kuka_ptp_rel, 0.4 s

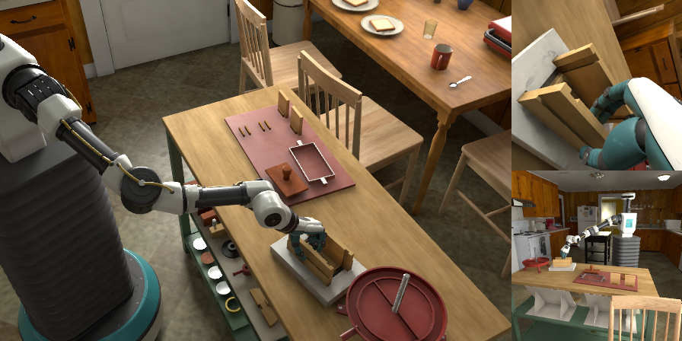R joints 9 64 55 62 -40 -32, 364 -788 89, -6 -38 -92, 99 -11 -2, 37, tips 14 21 124, 23 73 125, 6 73 126, -10 40 62, -22 40 56. Torso joints 382. Base. Camera -374 -1288 1244, 52 50 -69, 70 -72 1

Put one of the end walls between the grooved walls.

PTP_REL {A1 -0.70, A2 0.57, A3 0.69, A4 0.33, A5 -0.02, A6 0.66}
GRIP(37.2)
SET_thumb({thumb_x 1.0, thumb_y 0.7, thumb_z 0.3})
SET_ring({ring_x 0.1, ring_y 0.7, ring_z 2.9})
SET_little({little_x -0.4, little_y -0.1, little_z 2.1})
